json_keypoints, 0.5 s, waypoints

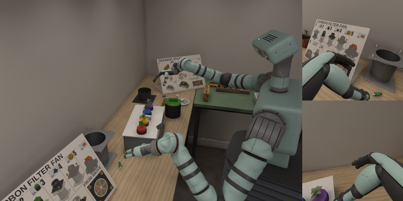R 698 -187 264, 21 67 -71, 95 -31 -1, 81, tips 13 -9 104, 18 85 105, 3 87 105. L 514 381 192, 66 -38 -65, -50 -87 0, 63, tips 13 -1 105, 20 -77 105, 5 -77 106. Base. Camera 79 978 829, 45 -76 -47, -87 -50 -1
{"right": {"points": [672.8, -267.0, 349.6, 650.3, -171.0, 264.7, 745.9, -202.1, 263.8], "thumb": [12.8, -8.8, 103.6], "index": [17.9, 85.5, 105.5], "middle": [3.3, 87.3, 105.2]}, "left": {"points": [434.9, 426.3, 270.0, 493.5, 345.0, 192.2, 534.8, 416.8, 192.3], "thumb": [13.2, -1.4, 104.6], "index": [20.3, -76.9, 105.3], "middle": [5.2, -76.9, 105.6]}, "base": [0.0, 0.0, 0.000]}

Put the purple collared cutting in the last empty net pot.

{"done": true}
